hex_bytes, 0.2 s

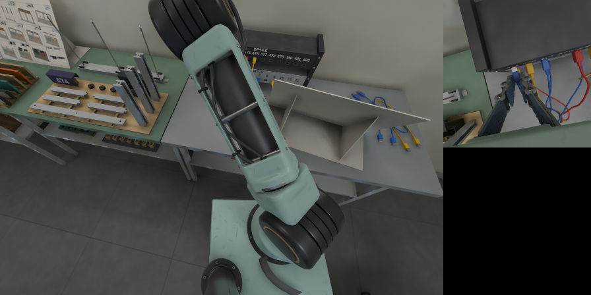R -33 465 705, 7 95 32, 98 0 -21, 13. Base. Camera 1405, 0 87 49, 100 0 0

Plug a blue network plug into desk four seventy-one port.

8427FB814804812801FFF7FC800801
